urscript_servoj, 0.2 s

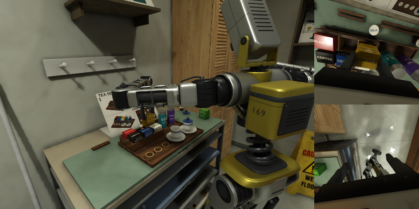R joints 128 95 -116 130 -85 101 -89, 289 -369 197, 0 0 -100, -81 -58 0, 110. L joints 81 64 -80 101 86 -92 62, 441 325 140, 0 0 -100, 44 -90 0, 61. Torso joints 456. Base. Camera -416 545 501, 90 -30 -31, -32 -95 -4
servoj([2.2411, 1.6555, -2.0278, 2.2710, -1.4786, 1.7669, -1.5556]) # right
rq_move(1) # right
servoj([1.4107, 1.1134, -1.4002, 1.7585, 1.5054, -1.6089, 1.0897]) # left
rq_move(114) # left
set_torso([0.456])
set_base([0.000, 0.000, 0.0000])

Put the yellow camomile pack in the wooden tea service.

servoj([1.3940, 1.1147, -1.4050, 1.7555, 1.4948, -1.5896, 1.0851]) # left
rq_move(118) # left
set_base([0.000, 0.000, 0.0003])
